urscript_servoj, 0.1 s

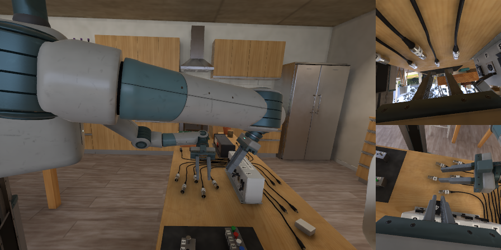R joints 83 14 -99 49 -62 89 -116, 677 -82 108, -41 26 -87, 52 85 0, 14. L joints 46 11 -39 59 97 -100 -92, 583 -13 61, -50 -73 -46, 82 -57 0, 40. Torso joints 771. Base. Camera 134 -562 453, 53 82 -21, 84 -54 3
servoj([1.4471, 0.2494, -1.7204, 0.8619, -1.0824, 1.5615, -2.0253]) # right
rq_move(228) # right
servoj([0.8104, 0.1956, -0.6811, 1.0247, 1.6867, -1.7402, -1.6021]) # left
rq_move(175) # left
set_torso([0.771])
set_base([0.000, 0.000, 0.0000])

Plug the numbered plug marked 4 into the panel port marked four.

servoj([1.4489, 0.2500, -1.7225, 0.8638, -1.0832, 1.5667, -2.0229]) # right
rq_move(235) # right
servoj([0.8023, 0.1872, -0.6855, 1.0180, 1.6795, -1.7305, -1.6102]) # left
rq_move(187) # left
set_base([0.000, 0.000, 0.0002])
